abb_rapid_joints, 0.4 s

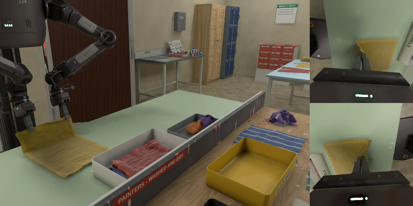R joints 64 12 -132 112 -59 -63 101, 247 -70 109, 38 -1 -92, -92 1 -38, 3. L joints 51 41 -124 119 -14 -71 38, 246 111 111, 38 0 -93, 93 0 38, 5. Torso joints 944. Base. Camera 1314 -481 562, -60 74 -31, 78 63 0
T_ROB_R: MoveAbsJ [63.9,12.0,-131.7,111.9,-59.1,-62.9,101.1], vmax, fine, tool0;
T_ROB_R: g_MoveTo 3.1;
T_ROB_L: MoveAbsJ [51.1,40.8,-124.0,119.3,-13.6,-70.6,38.2], vmax, fine, tool0;
T_ROB_L: g_MoveTo 4.9;
Set_torso [944.3];
Set_base [0.0,0.0,0.0];

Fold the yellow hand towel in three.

T_ROB_R: MoveAbsJ [63.8,12.1,-131.8,111.8,-59.0,-62.6,101.0], vmax, fine, tool0;
T_ROB_R: g_MoveTo 3.2;
T_ROB_L: MoveAbsJ [50.7,40.9,-123.7,119.0,-13.9,-70.6,38.2], vmax, fine, tool0;
T_ROB_L: g_MoveTo 5.1;
Set_base [-0.1,0.0,0.0];
